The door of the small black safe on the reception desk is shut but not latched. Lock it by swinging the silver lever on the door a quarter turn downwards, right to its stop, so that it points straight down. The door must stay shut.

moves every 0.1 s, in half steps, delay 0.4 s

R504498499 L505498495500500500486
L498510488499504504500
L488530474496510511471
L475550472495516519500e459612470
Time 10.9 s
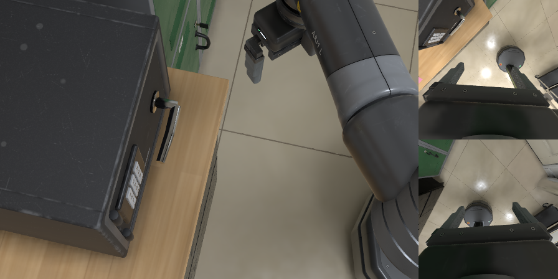C572 R642756491500600500585500553110e686726438 L529699344500600500585500553110e551629275

L464566475494518527461e469596481
L464568477493518530500e474610490
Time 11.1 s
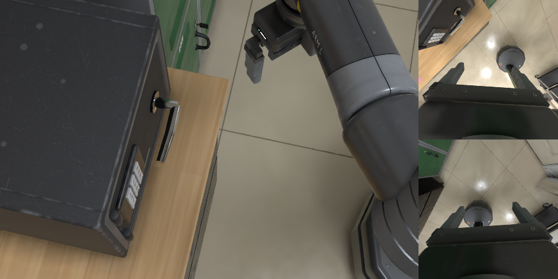C572 R642756491500600500585500553110e686726438 L529699344500600500585500553110e551629275

R504500499 L471558486492514526500
L474552492492512526485
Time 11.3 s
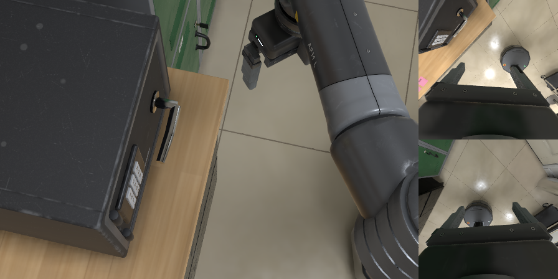C572 R643756492500600500585500553110e686726438 L527703342495600498587506548099e548636272

L470558493488514528500
L466564491485514531485
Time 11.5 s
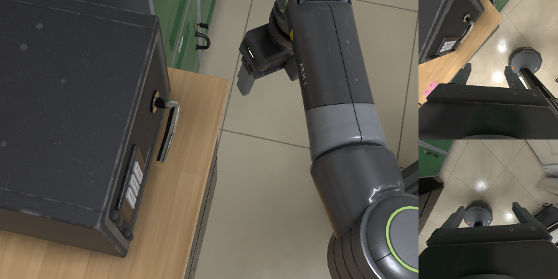C572 R642756491500600500585500553110e686726438 L522711340484599497589516542070e544648270

L466566493483514531500
L469564495480514529500
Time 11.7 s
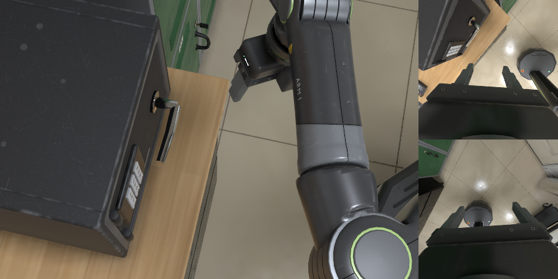C572 R642756491500600500585500553110e686725438 L518718340475597495590525537060e541661269

L471562499478512530500
L474560500476508530500
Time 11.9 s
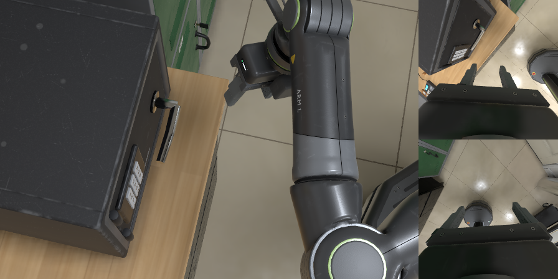C572 R643756491500600500585500553110e686726438 L514725339464593492588536530045e540676270

L478556502474506528500
L480552501474504528500
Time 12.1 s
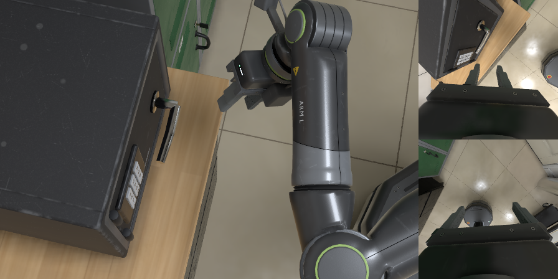C572 R642756491500600500585500553110e686726438 L510732339453588489585548523038e541693272

L484548501472502527500
L488544500472500525500
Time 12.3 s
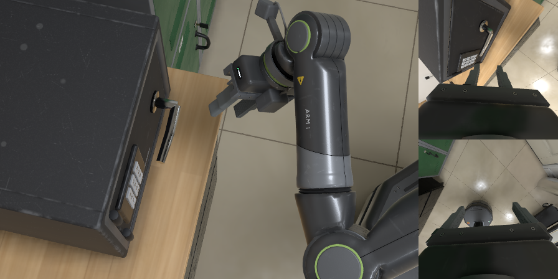C572 R642756491500600500585500553110e686726438 L507739339444581484580558515038e546710276

L494534503473500523500
L500526502477502518500
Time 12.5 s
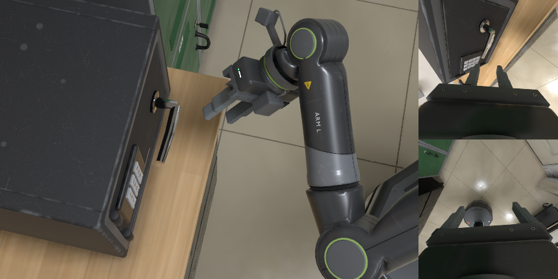C572 R642756491500600500585500553110e686726438 L504745339436573478574567508038e553724282

L502516502484502511500
L502508502491500506500
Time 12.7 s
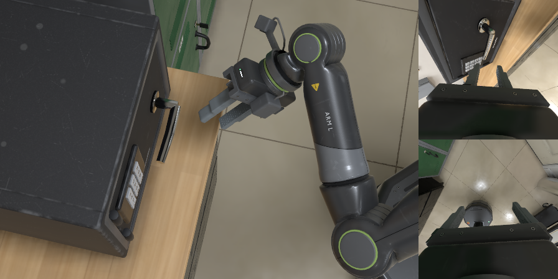C572 R642756491500600500585500553110e686726438 L502751339429564471567574500038e561736287

L504502501496500503500
hold
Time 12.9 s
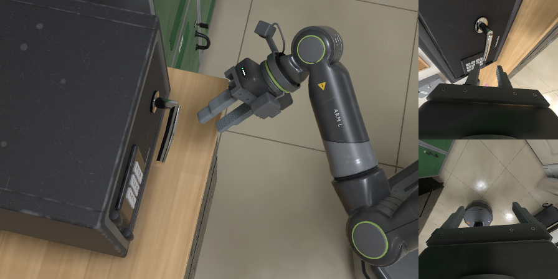C572 R642756491500600500585500553110e686726438 L501754340424555465561579493038e568743293

L502498498
L502498498
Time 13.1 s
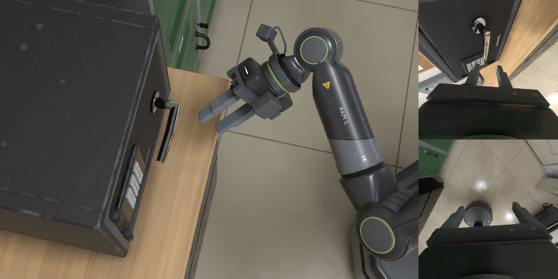C572 R642756491500600500585500553110e686726438 L501756340423551462559580488038e572746295

hold
hold
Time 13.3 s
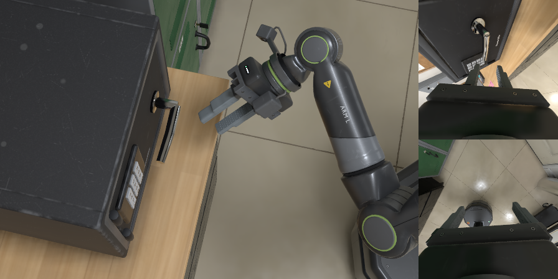C572 R642756491500600500585500553110e686726438 L501756340422550462558580487038e574747296

L504496499
L506496499
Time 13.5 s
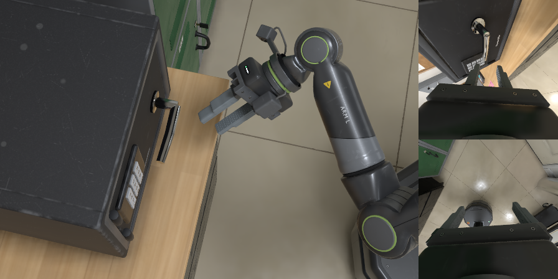C572 R642756491500600500585500553110e686726438 L501756340422550462558580487038e574747296

hold
hold
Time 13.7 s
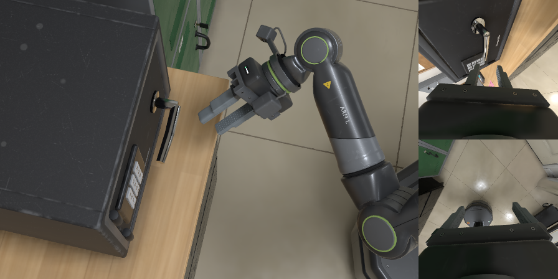C572 R642756491500600500585500553110e686726438 L501756340422550462558580487038e574747296

hold
L474510492
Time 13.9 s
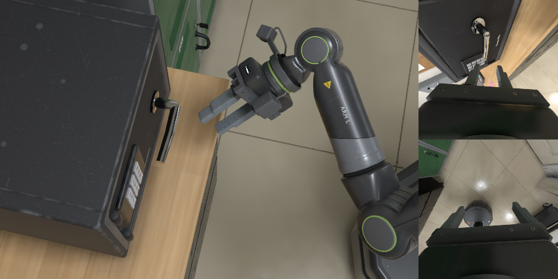C572 R642756491500600500585500553110e686726438 L501756340422550462558580487038e574747296

L445522485
L429530477500502500500
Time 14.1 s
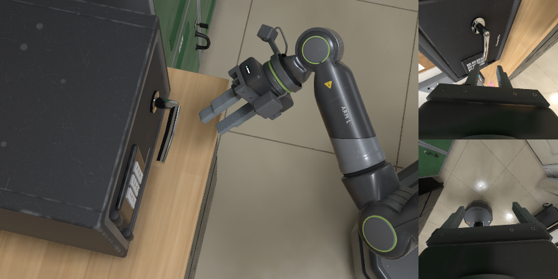C572 R642756491500600500585500553110e686726438 L502756340422550462558580487038e574747296

L427532475
L441528475
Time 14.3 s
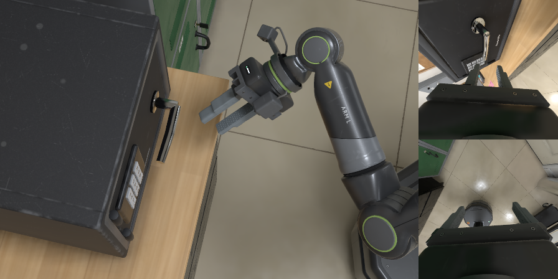C572 R642756491500600500585500553110e686726438 L501757340422550462558580487038e574747296

L460522480500500502493
L476514488
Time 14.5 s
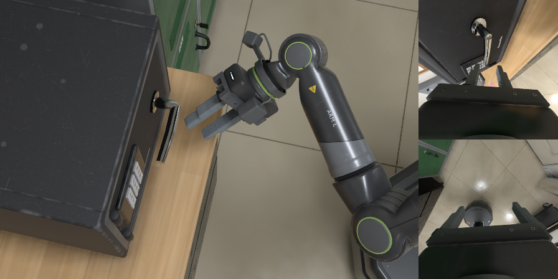C572 R643756491500600500585500553110e686726438 L493760338422550462558580487038e570745295

L487508492
hold
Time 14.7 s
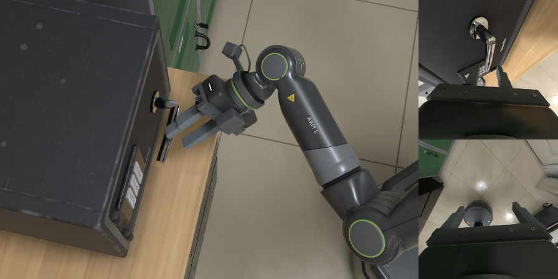C572 R642756491500600500585500553110e686726438 L485764335422550462558580487038e567742293

hold
hold
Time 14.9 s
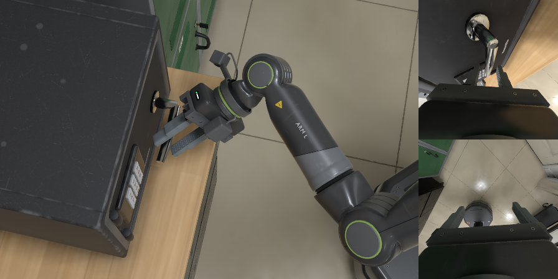C572 R642756491500600500585500553110e686726438 L481766333422549462558581487038e565741293

L502498500500500500469
hold
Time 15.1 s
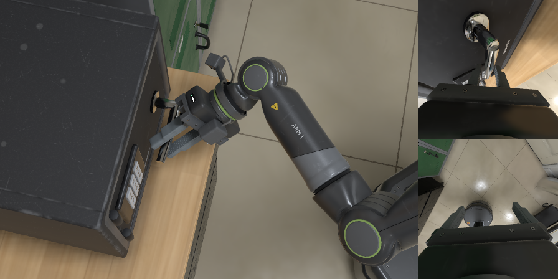C572 R642756491500600500585500553110e686726438 L480767333422549462557581487031e565740293

L504498499
hold
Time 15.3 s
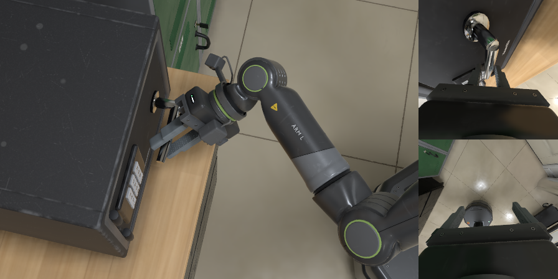C572 R642756491500600500585500553110e686726438 L480767333422549462557581487031e565740293

L504502499504500499500
L502508502512500496500
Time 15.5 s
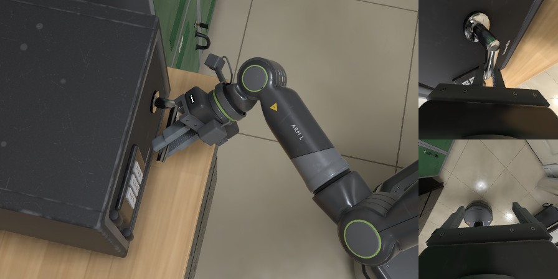C572 R642756491500600500585500553110e686726438 L479767333422549462557581487017e565740293

L501518504521500495500
L499528506531500491500
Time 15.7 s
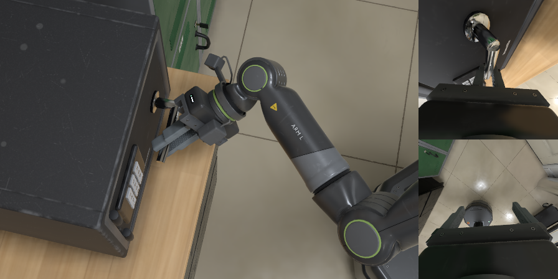C572 R642756491500600500585500553110e686726438 L479767333422549462557581486017e565740293

L499536508537498488500
L502540512541498487500
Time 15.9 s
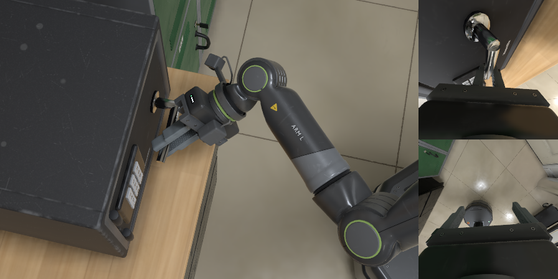C572 R643756491500600500585500553110e686726438 L479767333421549463557581487017e565740292

L502540514541500487500
L503540518542500487500
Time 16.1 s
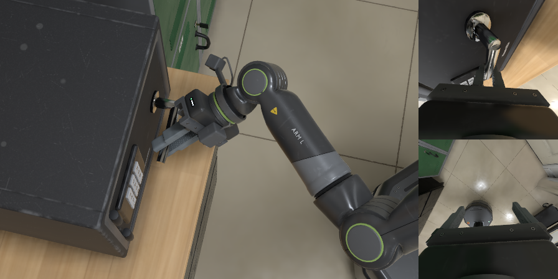C572 R643756491500600500585500553110e686726438 L479768333422552467558581492017e564739291

L503538520542500485500
L502536524542500485500
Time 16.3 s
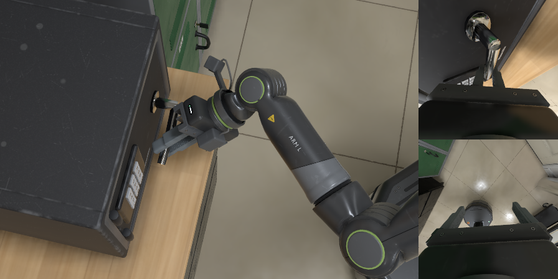C572 R643756491500600500585500553110e686725438 L479771333423559474560580503017e563738288

L502534528541500487500
L503530530541502487500
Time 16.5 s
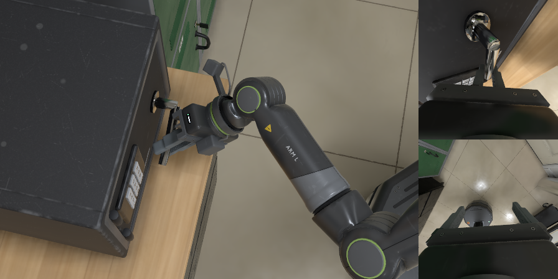C572 R643756491500600500585500553110e686725438 L480774334425564483562577514017e563736285

L503528532542502487500
L503526534543502489500
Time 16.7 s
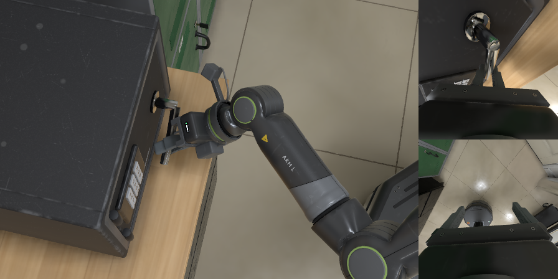C572 R643756491500600500585500553110e686725438 L480776336428569492565571525017e562734282

L504524536541502489500
L504520538541502489500
